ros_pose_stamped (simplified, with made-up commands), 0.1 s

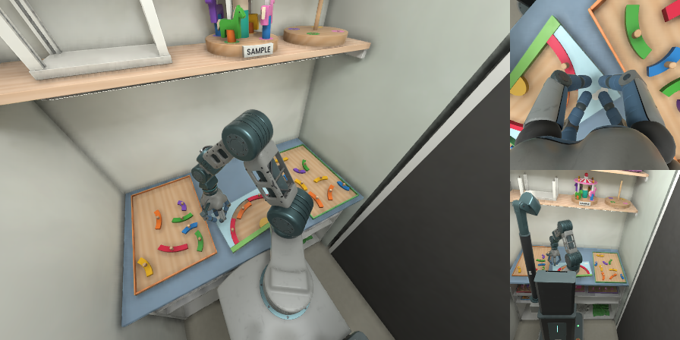R 424 108 71, -20 1 -98, 96 20 -19, 24, tips 0 -21 157, 22 0 157, 0 22 158, -22 0 158. Base. Camera 12 128 783, 62 -30 -73, -44 -90 0
pose: {position: {x: 0.4245, y: 0.1081, z: 0.0711}, orientation: {x: -0.629, y: -0.771, z: 0.058, w: 0.080}}
gripper: {position: 0.0244}
thumb: {thumb_x: 0.0000, thumb_y: -0.0212, thumb_z: 0.1573}
index: {index_x: 0.0215, index_y: 0.0000, index_z: 0.1570}
middle: {middle_x: 0.0000, middle_y: 0.0222, middle_z: 0.1576}
ring: {ring_x: -0.0216, ring_y: 0.0000, ring_z: 0.1576}
base: {forward: 0.0000, left: 0.0000, turn_left: 0.000}

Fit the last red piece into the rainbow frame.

pose: {position: {x: 0.4220, y: 0.1312, z: 0.0709}, orientation: {x: -0.562, y: -0.822, z: 0.047, w: 0.074}}
gripper: {position: 0.0242}
thumb: {thumb_x: 0.0000, thumb_y: -0.0211, thumb_z: 0.1573}
index: {index_x: 0.0223, index_y: 0.0000, index_z: 0.1567}
middle: {middle_x: 0.0000, middle_y: 0.0224, middle_z: 0.1578}
ring: {ring_x: -0.0220, ring_y: 0.0000, ring_z: 0.1570}
